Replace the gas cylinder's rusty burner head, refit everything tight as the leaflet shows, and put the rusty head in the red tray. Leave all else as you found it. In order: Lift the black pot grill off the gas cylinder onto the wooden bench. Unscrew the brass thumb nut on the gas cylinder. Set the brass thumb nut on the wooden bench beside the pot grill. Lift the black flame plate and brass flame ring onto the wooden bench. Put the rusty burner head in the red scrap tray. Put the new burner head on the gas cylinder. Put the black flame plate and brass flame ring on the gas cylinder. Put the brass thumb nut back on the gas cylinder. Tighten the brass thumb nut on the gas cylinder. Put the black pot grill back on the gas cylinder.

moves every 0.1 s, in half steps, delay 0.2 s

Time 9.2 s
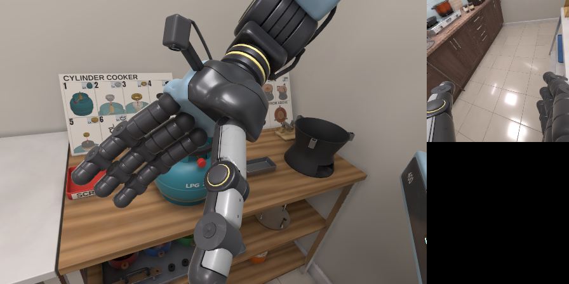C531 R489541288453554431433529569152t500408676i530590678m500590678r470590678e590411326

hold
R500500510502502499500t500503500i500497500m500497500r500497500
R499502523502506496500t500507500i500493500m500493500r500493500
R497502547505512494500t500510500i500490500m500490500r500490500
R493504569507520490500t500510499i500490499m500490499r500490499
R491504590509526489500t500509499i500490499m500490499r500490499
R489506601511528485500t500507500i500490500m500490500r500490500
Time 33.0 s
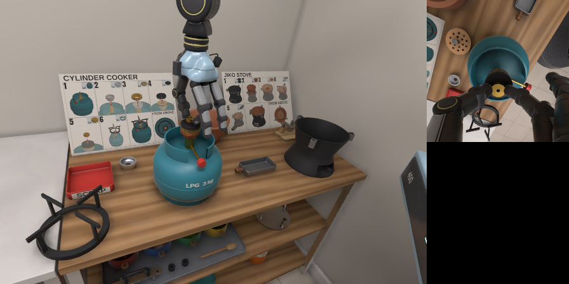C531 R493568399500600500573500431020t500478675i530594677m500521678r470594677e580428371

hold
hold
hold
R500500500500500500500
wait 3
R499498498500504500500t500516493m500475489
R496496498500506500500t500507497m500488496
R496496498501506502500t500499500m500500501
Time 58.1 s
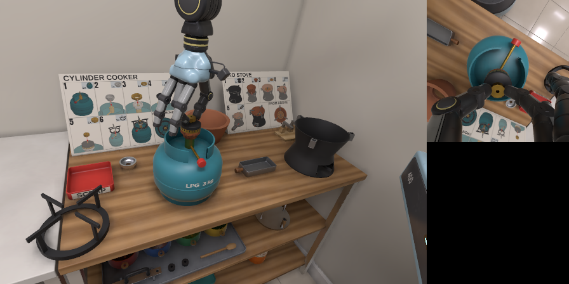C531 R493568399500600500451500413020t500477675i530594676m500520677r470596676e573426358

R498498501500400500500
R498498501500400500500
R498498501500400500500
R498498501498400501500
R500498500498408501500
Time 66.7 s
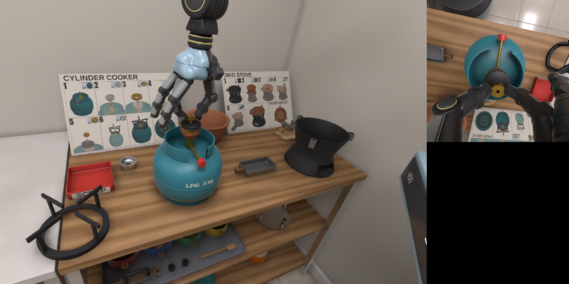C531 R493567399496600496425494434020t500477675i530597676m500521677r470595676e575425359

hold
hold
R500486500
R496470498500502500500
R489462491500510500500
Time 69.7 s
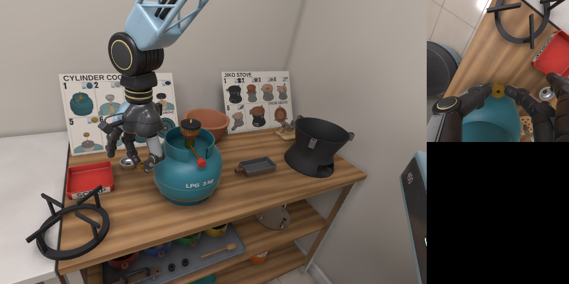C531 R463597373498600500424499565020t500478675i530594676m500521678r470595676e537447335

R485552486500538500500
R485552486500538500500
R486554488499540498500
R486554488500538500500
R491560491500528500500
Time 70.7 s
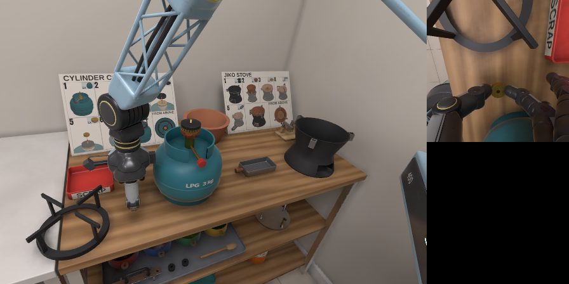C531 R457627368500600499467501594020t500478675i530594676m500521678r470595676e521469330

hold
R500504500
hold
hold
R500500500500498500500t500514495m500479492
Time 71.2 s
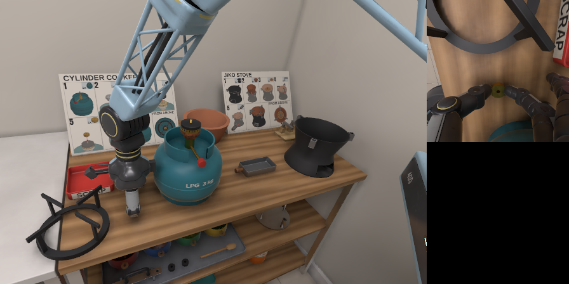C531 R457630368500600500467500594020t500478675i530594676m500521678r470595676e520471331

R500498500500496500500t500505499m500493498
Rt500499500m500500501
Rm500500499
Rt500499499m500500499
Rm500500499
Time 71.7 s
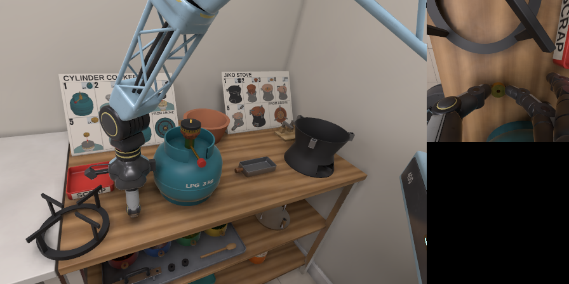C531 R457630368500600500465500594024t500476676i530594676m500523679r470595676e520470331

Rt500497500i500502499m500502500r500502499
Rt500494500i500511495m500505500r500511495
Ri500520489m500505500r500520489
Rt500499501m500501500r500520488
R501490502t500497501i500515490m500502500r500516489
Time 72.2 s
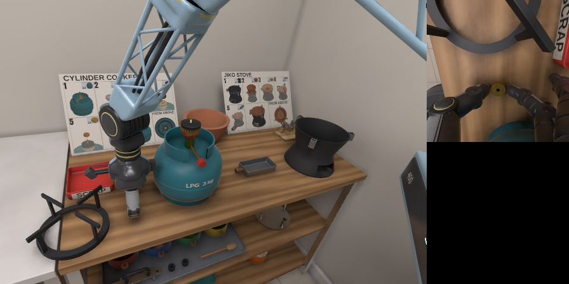C531 R457629368500600500465500594033t500471675i530605671m500527678r470606671e520470331

R501476502t500494500i500511492m500505500r500510492
R498450497501504502500t500491500i500509493m500509500r500506494
R493426490502508503500t500489500i500506495m500511500r500503497
R484404484502514506500t500488500m500511500r500503497
R479394481501520509500t500489500m500511500r500503497
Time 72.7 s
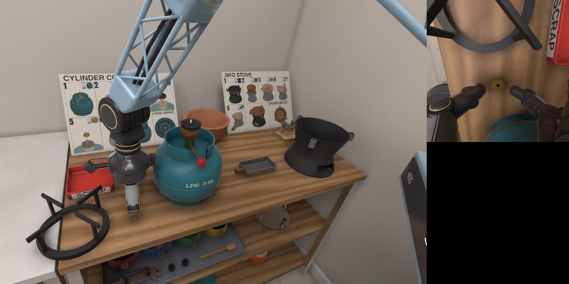C531 R456618367498600501469499595053t500462676i530623658m500537678r470620661e524464328

R478390479501524509500t500492500i500501499m500507500
R475388476501524509500r500503497
R474388477503524510500r500506494e542444448
R479388481503524510500e544446449
R490388490503528510500
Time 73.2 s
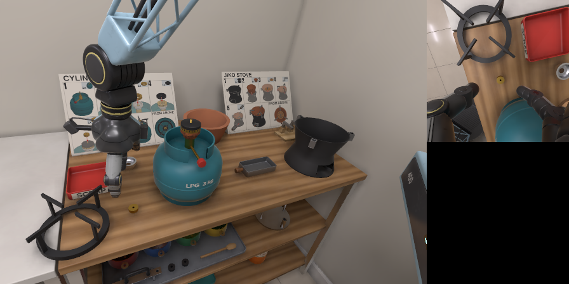C531 R450590362489599504490495599070t500452676i530624657m500545678r470618663e534448318

R507390503504532512500
R529400523503534515500
R551418540503534515500
R569442559503534515500
R579464569504530512500
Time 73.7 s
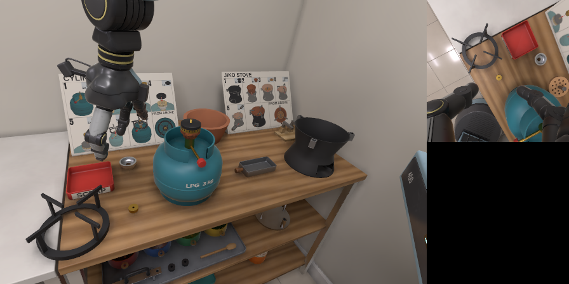C531 R454566365479597510516493598070t500452676i530624657m500545678r470619662e550432310

R587480573503528510500
R589490576503526510500
R589494576503524510500
R589496576504524509500
R585496574503522508500
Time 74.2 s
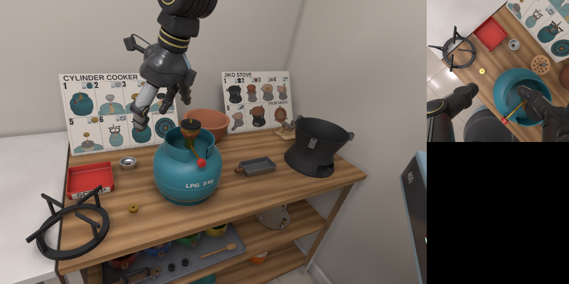C531 R476561383472594518541495591070t500452676i530624657m500545678r470619662e565422314

R579496569503522508500
R560504553502518506500
R538516529502510503500
R517518513501504502500
hold
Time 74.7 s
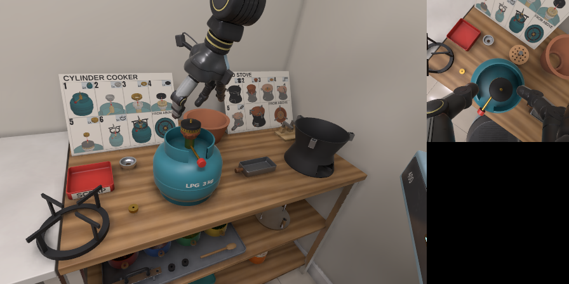C531 R493561398469592525555496583070t500452676i530624657m500546678r470619662e573418321

R501502502
hold
hold
hold
R500512500
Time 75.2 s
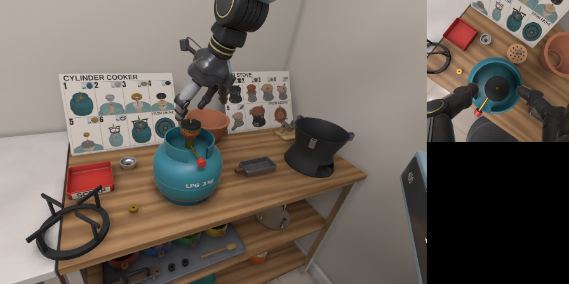C531 R494563398469592525556496583070t500452676i530624657m500546678r470619662e572418322

R502526499
R502542499
R503548500500502500500
R502546499
R500534500
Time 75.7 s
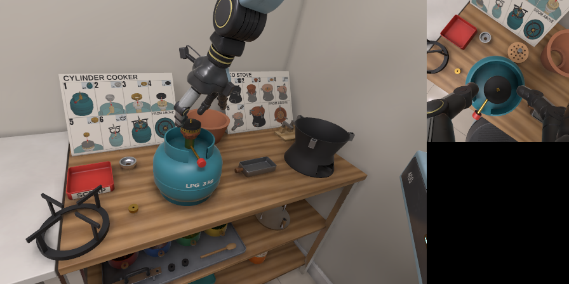C531 R494570398470592525556496583070t500452676i530624657m500546678r470619662e569420325

R501518502
hold
hold
hold
Rt500504500m500496500
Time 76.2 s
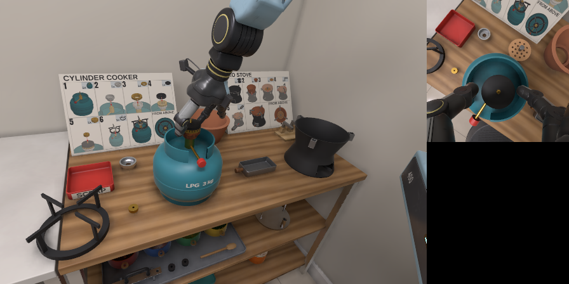C531 R494575398470592525556496582070t500452676i530624657m500546678r470619662e566422328

R500500500t500507500m500493500
Rt500510500m500490500
Rt500501500m500498500
Rt500504499i500498502m500494499r500505496
Rt500507498i500493506m500487497r500501499
Rt500513497i500493506m500480495r500497503
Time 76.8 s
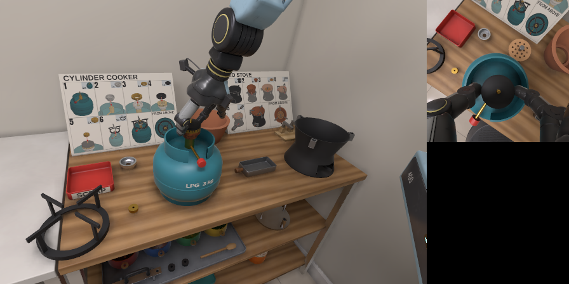C531 R494575398470592525556496582058t500458676i530624657m500539678r470619662e566422328

Ri500492506m500482496r500493506
R502492499t500513498i500492506m500480496r500493505
R502478499i500492506m500480495r500493505
R501456502i500492505
R503432505i500492505
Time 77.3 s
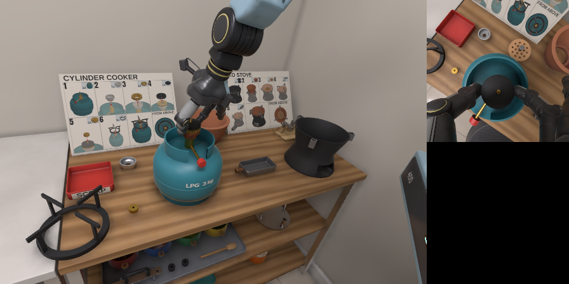C531 R494573398470592525556496582053t500461675i530612667m500537678r470609670e567421327

R516430523i500492505r500501499
R538448554i500492505
R554476579500502500500i500492504
R560496590500504500500
R561510589500504500500e501506549
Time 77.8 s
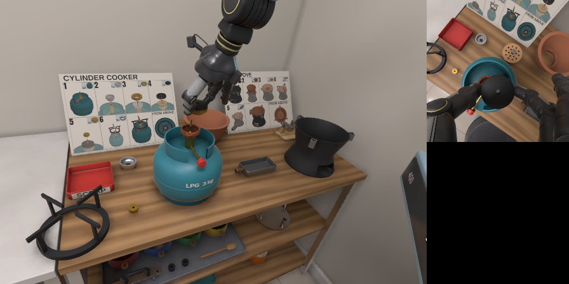C531 R502561410470592525557496582053t500461676i530599675m500537678r470603673e576416327

R562524586500504500500i500497501e483516544
R557542580e468524545
R551562572502504499500e457534550
R542578559502504499500e448542554
R533590546500504500500e441550555
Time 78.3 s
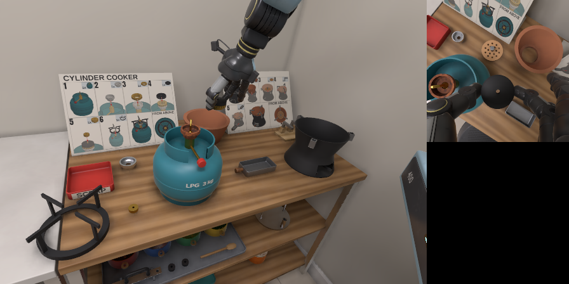C531 R517571430471592526559496580053t500461676i530595676m500537678r470603673e571421340

R526598536500504500500e447554563
R521602529e462552577
R520604525e476552586
R519604523501504502500e471558580
R518604522
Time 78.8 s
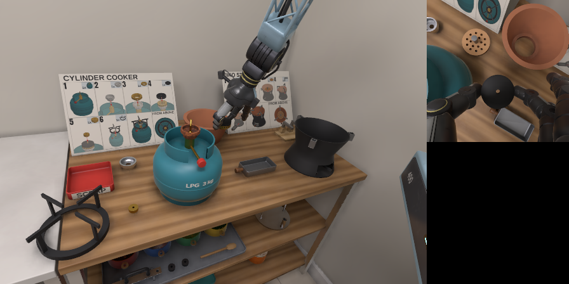C531 R523597439472592526561496579053t500461676i530595676m500537678r470603673e559434358

R515604521500504500500
R516598518
R510590510
R502572503
R500552500
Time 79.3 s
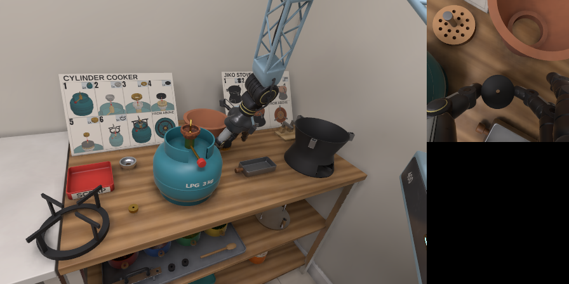C531 R526622444472592527563496578053t500461676i530595676m500537678r470603673e546454370

R499534498
R500524497
R500516497
hold
hold
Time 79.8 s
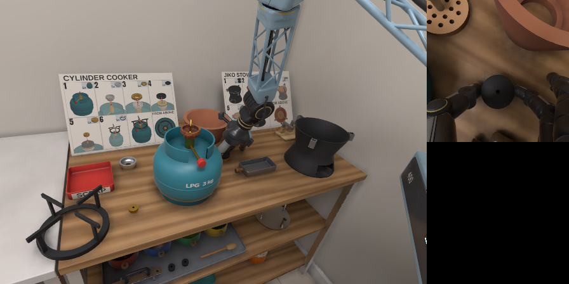C531 R526629444472592527563496578053t500461675i530595676m500537678r470603673e539463371

R500498500
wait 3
R500500500500498500500t500511498m500483496r500505497
R500502500500496500500t500504500m500493499r500502499
Rt500499500m500500501r500499500
Rm500501500r500498501
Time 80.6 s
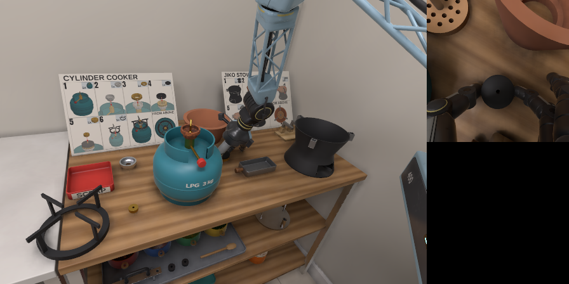C531 R526629444472592527562496578053t500461676i530595676m500537678r470605672e539463371

Rt500499500
Rt500499500m500500499r500497502
Rt500497500i500504498m500502499r500501500
Rt500492500i500510495m500506500r500508495
Rt500490500i500519489m500508500r500510493
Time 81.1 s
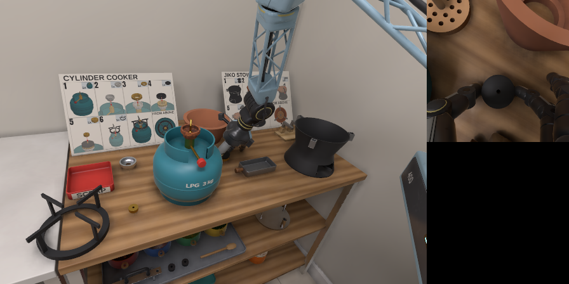C531 R526629444471592527561496579057t500459675i530596676m500540678r470602674e539463371

R499496498t500489500i500520488m500505500r500515489
R500482500t500491500i500517488r500510493
R500460500t500497500i500511492r500509493
R501434502501498502500t500502500i500506495r500510491
R500412500501496502500i500504497r500507494
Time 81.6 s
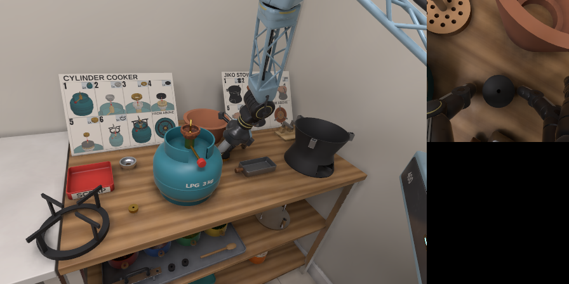C531 R526626444472592527562496579075t500448675i530621660m500546678r470616664e541460371

R500398500501494502500t500503500r500506494
R500390500500494503500i500501499r500503497
R501386502500494503500r500502498
R501386502500494503500
R500386500500492503500i500502498
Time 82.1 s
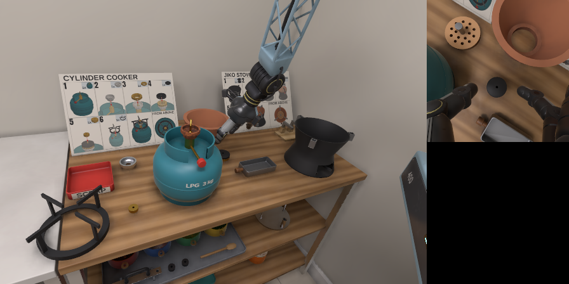C531 R526600444468591527558497581072t500451675i530623659m500546678r470624657e559439365

R498388497500492503500i500503497e546442440
R494388492500492503500
R484394477500492503500
R471404459500490503500
R458422441500490503500
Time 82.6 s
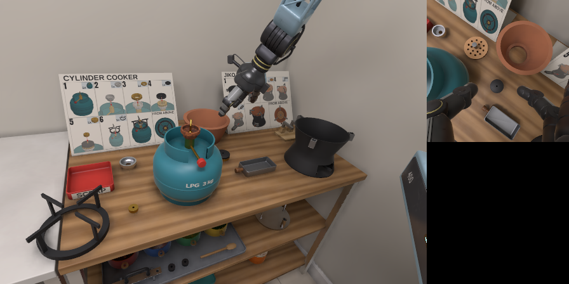C531 R525572442464590525553498585072t500451675i530622659m500546678r470625657e572423350

R446444425500490503500
R439466415500492503500
R438486409500492503500
R436498408500492503500e503492459
R435504406501492504500e499496461
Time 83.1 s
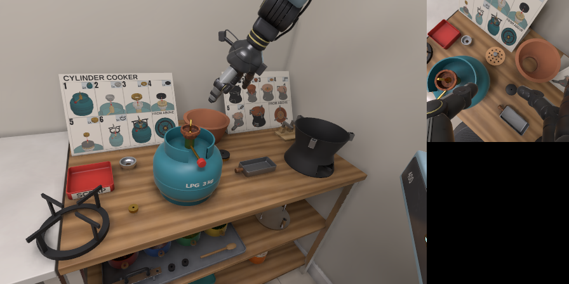C531 R511559423460589522546499589072t500451675i530622659m500546678r470625657e580416335

R438506409501492504500
R442506416500494503500
R452508433500494503500
R470518458
R488522479
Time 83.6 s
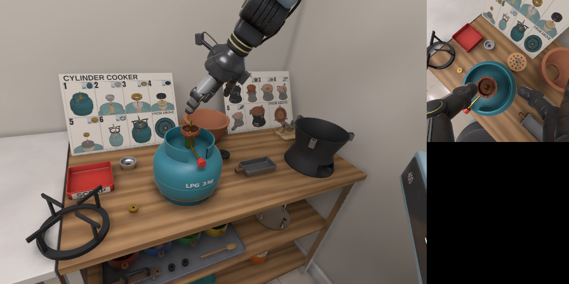C531 R496560401456588520541499591072t500451675i530622659m500546678r470625657e579415327

R497514495
hold
hold
hold
R502510499
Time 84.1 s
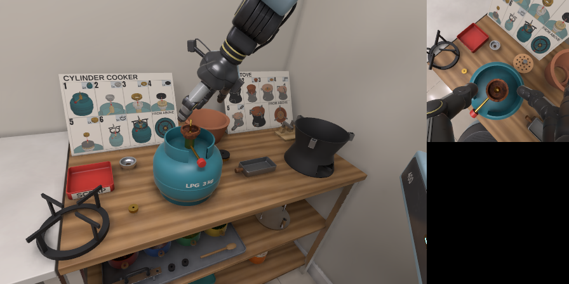C531 R494563399456587520540500592072t500451675i530622659m500546678r470625657e577416328

R502522499
R502536499
R500542500
R502546499
R501546502
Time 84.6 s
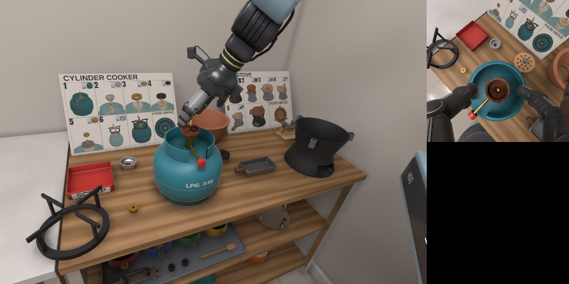C531 R494571398456588520540500592072t500451675i530622659m500546678r470625657e575418333

R500538500e476516522
R500528500
R499514498
hold
hold
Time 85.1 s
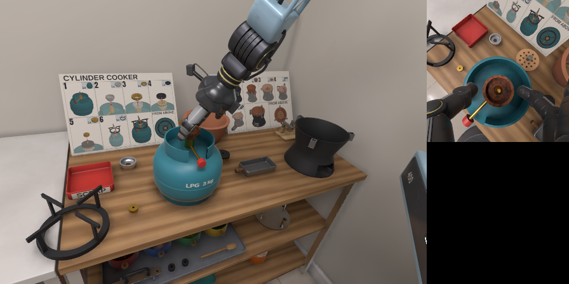C531 R494578398456587520540500592072t500451675i530622659m500546678r470625657e570421338

hold
Rt500502500i500502498m500498500
Rt500505500m500495500
Rt500509500m500492500
Rt500511500i500503497m500490500
Rt500502500m500496500r500500501
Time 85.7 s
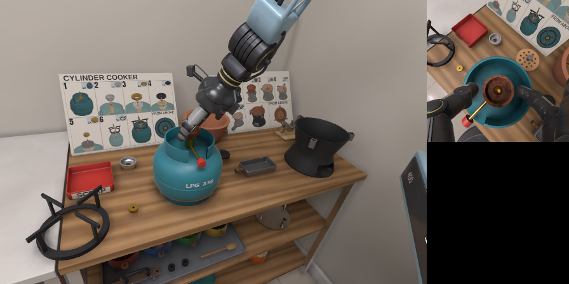C531 R494578398456587520540500592064t500455676i530621660m500542678r470625657e570422338

Rt500509499i500501499m500486497r500496503
Rt500516496i500498502m500474492r500493506
Rt500523494i500494504m500466489r500493506
R500498500i500493506r500492506
R500486500t500524494i500492506m500465489r500492506
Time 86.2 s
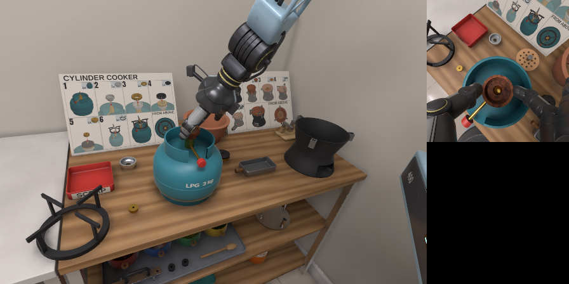C531 R494578399456587520540500592051t500461675i530618663m500536677r470619661e570422338

R500470500t500523494i500492505r500492506
R502450499i500493505r500492505e529480472
R500434500i500495503m500464488r500492505e529478455
R486424498500498500500i500495503r500492505e524480444
R472422498i500498501r500492505
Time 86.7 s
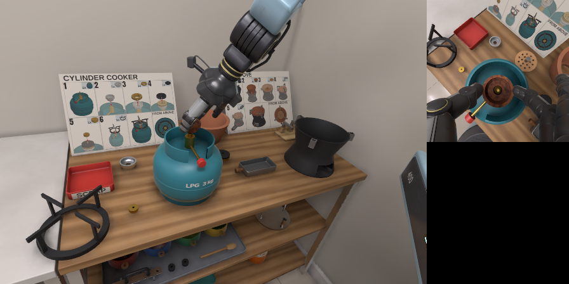C531 R494569398455587520540500592051t500462675i530607671m500536678r470607670e575418333

R445452495499496498500i500497501r500492504
R415488495500492500500
R395518494500490500500i500496502
R392526494500490500500i500495502r500497501
R397528490500490500500
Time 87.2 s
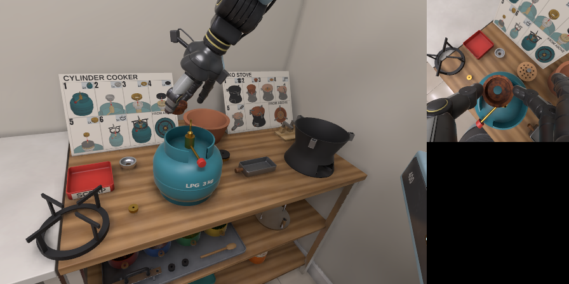C531 R475561397455588516534500594051t500462675i530601674m500536678r470597675e569420325

R399536489500492503500i500496502
R401546492500492503500i500497501
R407554493500490503500
R414562493501490502500e430564518
R419572494500490503500e432566522
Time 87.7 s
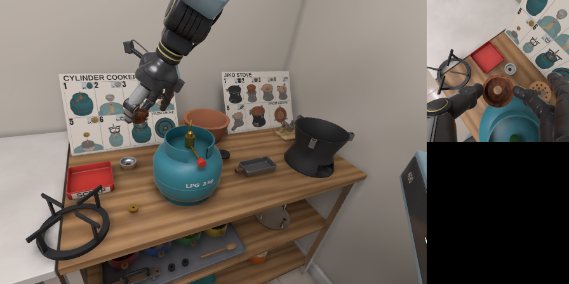C531 R453570396454588513527500596051t500462675i530595676m500536678r470595676e549434327

R425576495500490503500e437568528
R426580496500492503500
R429582497501492502500
R429584494500492503500
R430582496501490504500
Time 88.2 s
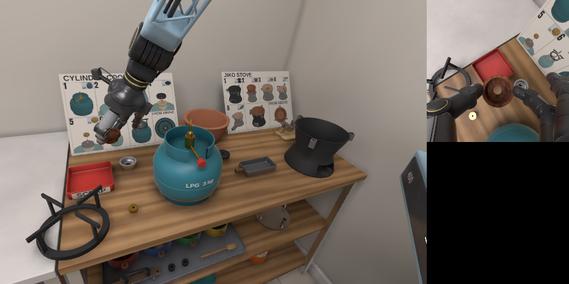C531 R433589394454588509519500598051t500462675i530595676m500536678r470595676e532452332

R432582497501490504500
R438578495500492503500
R445572495500494503500
R464556498501496502500
R483542500
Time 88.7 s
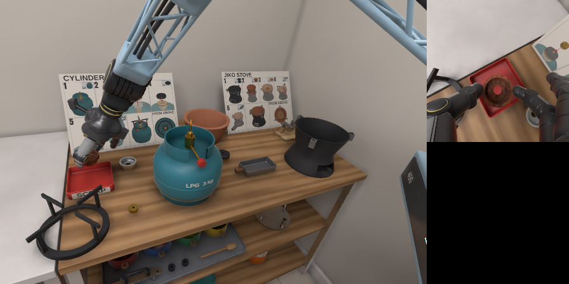C531 R415611393452588505511500599051t500462675i530595676m500536678r470595676e520473338

R494522499
R500510503
hold
hold
R507506503
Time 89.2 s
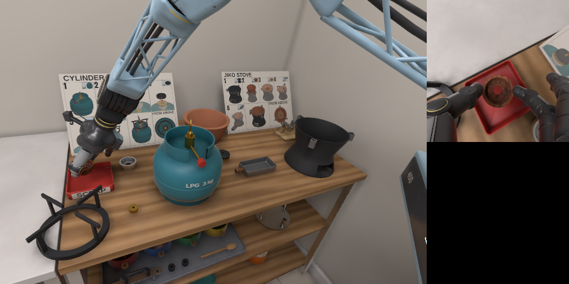C531 R414616393452588505511500599051t500462675i530595676m500536678r470595676e518478339

R512516503e501502512
R513530505498500501500e500510517
R510538503
R506538501
R502530499
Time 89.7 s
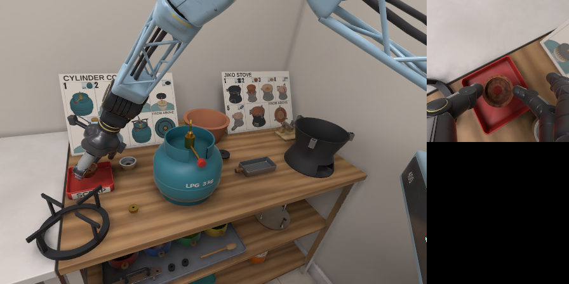C531 R416621393452587505511500599051t500462675i530595676m500536678r470595676e518480342

R500524500
R500516500
R501508502
hold
hold
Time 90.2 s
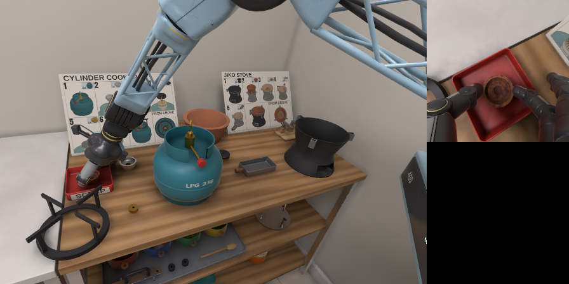C531 R416627393452587505511501599051t500462675i530595676m500536678r470595676e517483345

hold
R502500499500498500500t500512498m500481496
R500500500500496500500t500501500m500499500
R500500500t500499500m500501500
hold
Rt500499500
Rt500499500m500500499
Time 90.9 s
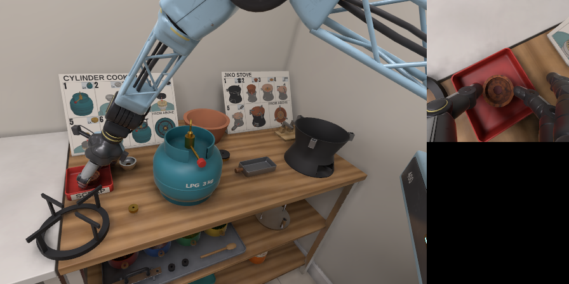C531 R416627393452587504509501600055t500460676i530595676m500539678r470595676e517483346

Rt500495500i500502499m500504500r500502499
Rt500493500i500514492m500506500r500515492
Rt500495500i500520489m500505500r500517491
Rt500499500i500518489m500501500r500516490
R500492500t500498500i500513491m500502500r500515489
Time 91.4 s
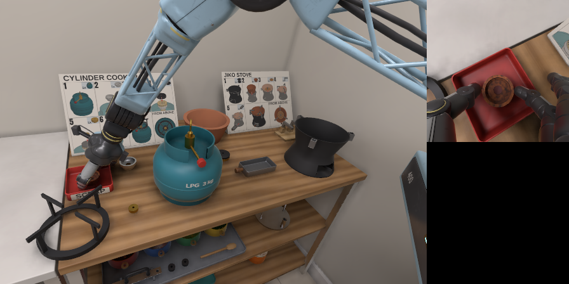C531 R416627393452587504509501600064t500456676i530602672m500543678r470603672e517483346

R500480500t500497500i500511492m500502500r500513490
R506462505
R513446515500500497500i500505496r500505496
R530448535499504488500m500501500
R550470555496506481500
